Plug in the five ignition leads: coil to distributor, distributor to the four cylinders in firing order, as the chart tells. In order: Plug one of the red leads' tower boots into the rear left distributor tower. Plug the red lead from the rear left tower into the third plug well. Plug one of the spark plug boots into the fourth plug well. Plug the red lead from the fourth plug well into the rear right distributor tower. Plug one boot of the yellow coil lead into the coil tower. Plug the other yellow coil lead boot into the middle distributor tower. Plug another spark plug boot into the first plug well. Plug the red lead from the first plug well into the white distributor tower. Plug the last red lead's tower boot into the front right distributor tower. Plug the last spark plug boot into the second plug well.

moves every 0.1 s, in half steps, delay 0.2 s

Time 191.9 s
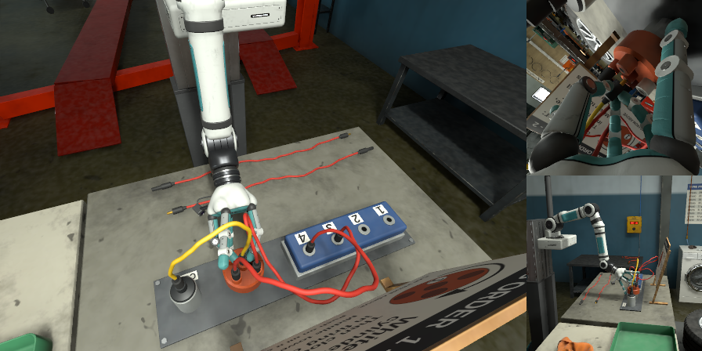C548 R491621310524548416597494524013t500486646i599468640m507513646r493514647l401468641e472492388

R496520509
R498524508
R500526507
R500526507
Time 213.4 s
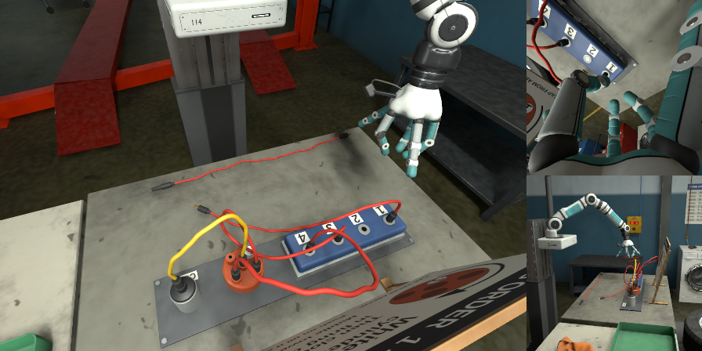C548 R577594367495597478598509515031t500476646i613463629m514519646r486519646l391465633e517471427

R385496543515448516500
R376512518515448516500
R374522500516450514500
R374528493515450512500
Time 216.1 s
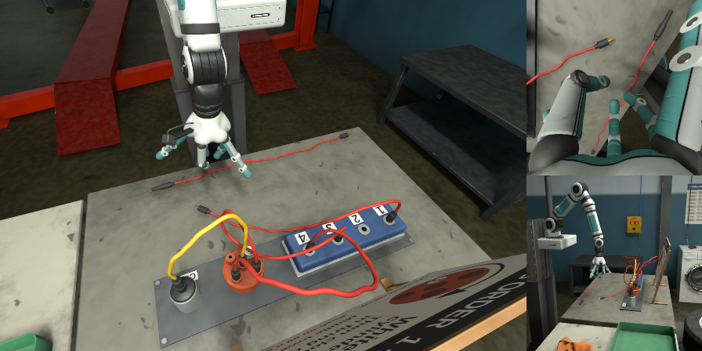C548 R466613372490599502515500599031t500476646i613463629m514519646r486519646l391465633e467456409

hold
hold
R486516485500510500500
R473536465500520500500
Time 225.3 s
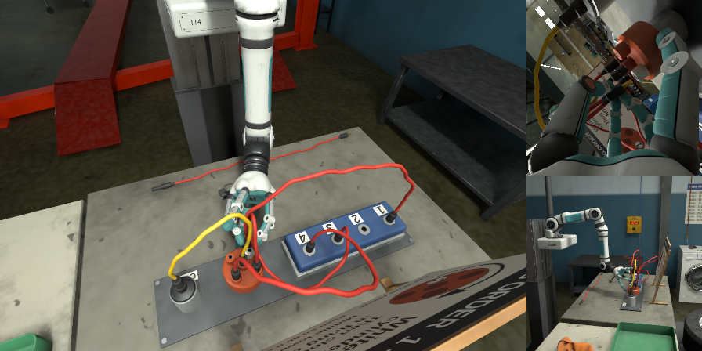C548 R495618317494530405600499493013t500486645i589471645m508513645r493513644l400467640e492499392

hold
hold
hold
hold
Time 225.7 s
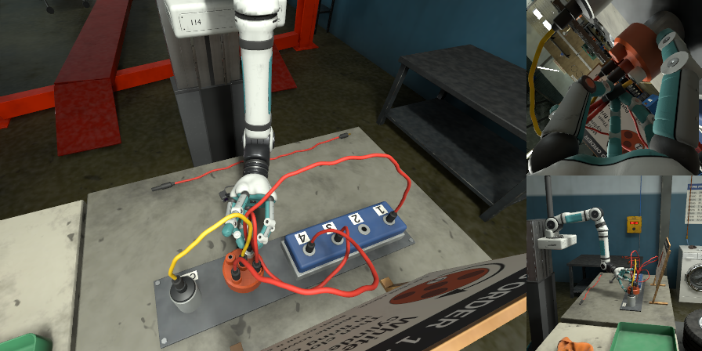C548 R495619316494531405600498493014t500486645i589471645m508513645r493513644l400467640e491499392

hold
hold
hold
hold
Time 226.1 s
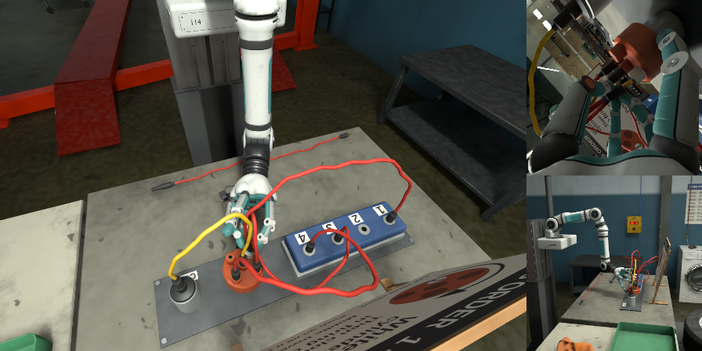C548 R495619316494531405600498493014t500486645i589471645m508513645r493513644l400467640e491499392

R497500499t500521486m490484489r509484490
R499502498t500518489m492486492r507487492
R498504497t500516490m493488493r506488493
R498504494t500514492m494489494r505490494
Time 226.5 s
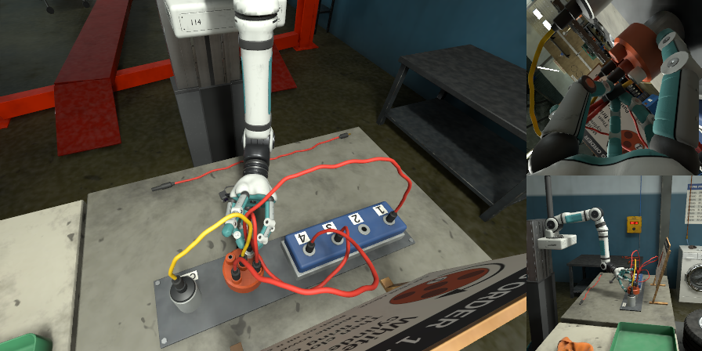C548 R495619316494531405600498493014t500486646i589471645m508513645r493513645l400467640e491499392

R498504497t500513493m495490494r504491495
R498504501t500512493m495491495
R499504506503500501500t500512493m496492495
R498506511507500503500r504493496
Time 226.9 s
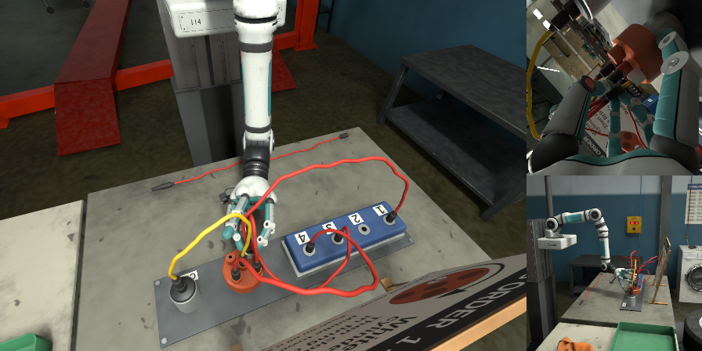C548 R495620316494531405600498493014t500485646i589471645m507513645r492513645l400467640e491500391

R500506514511498502500t500512493m497492496
R500504514510498501500t500512494
R499504510507500500500t500511494m497493496
hold
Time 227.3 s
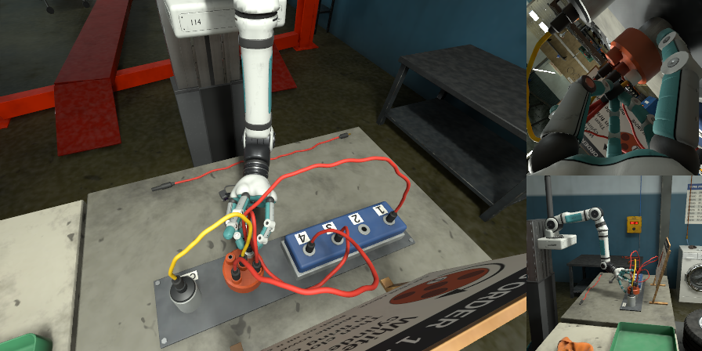C548 R495621318494536407600500494014t500484646i589471645m507513645r492512645l400467640e491498392

hold
hold
hold
hold
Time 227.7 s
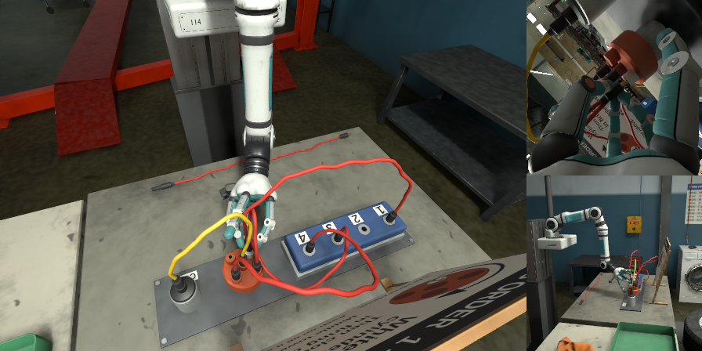C548 R495621318494537407600500494013t500485646i589471645m506512645r492512645l400467640e491497392

hold
R498500501502500499500
R499500498509500499500t500518489i502499499m495489493r507489493l499500499
R499500498515500502500t500525483m491483488r511484488
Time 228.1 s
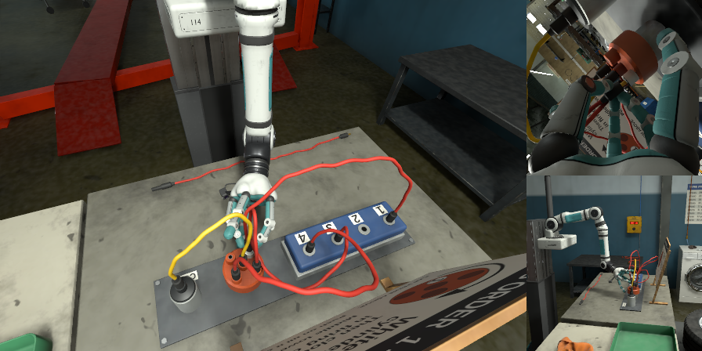C548 R495621318494538408600500494014t500484647i589471645m506513645r492512645l400467640e491497392

R500504500i501499500m490483488r511483488
R500512500504500500500t500525483i500500501
R499516503l497499498
R498518504i499501501
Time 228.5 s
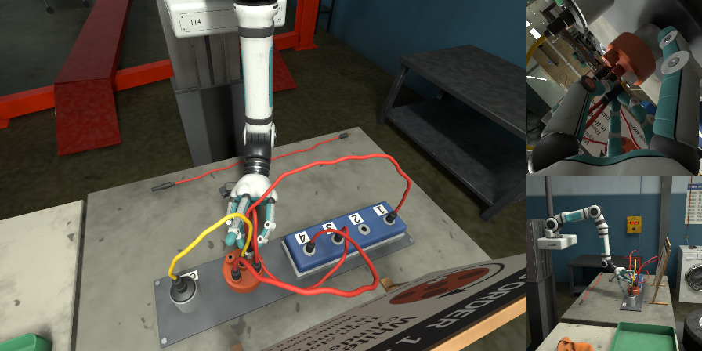C548 R495622317494544410600502494012t500485646i591470644m505512644r492512644l403469642e491495393

R497524502
R498526501
R498526501
R498526501
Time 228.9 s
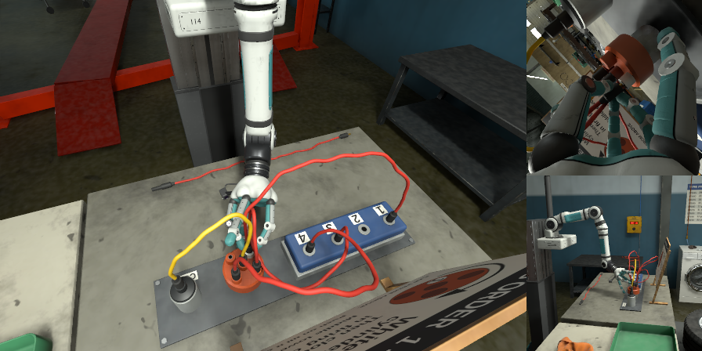C548 R495623317494543410600501493012t500485646i590471645m504512644r491511645l402468641e491497392

hold
hold
hold
R498510501t500522485i501499499m494486490r511486489l497499498
R499498503t500511492i510496494m500494496r505494495l492498494
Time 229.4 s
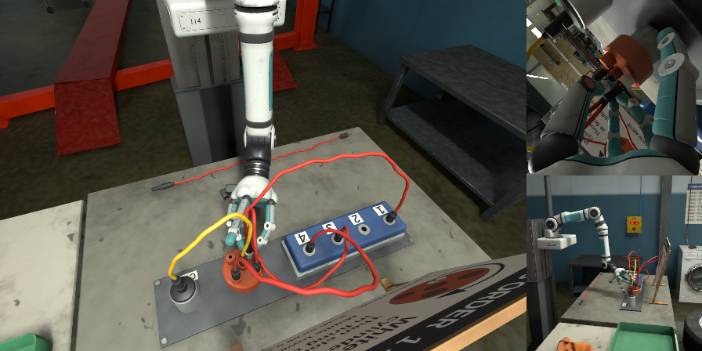C548 R495623318493542410600502493012t500485646i590471645m503512644r491511645l402468641e491497392

R498498501t500498499i517494489m506503501r498503501l488496490
Rt500493500i517495489m508506502r495506502
Rt500493501i512496491m509507503r494507503l492497493
R497496502t500494501i508497493m506505502r495506502
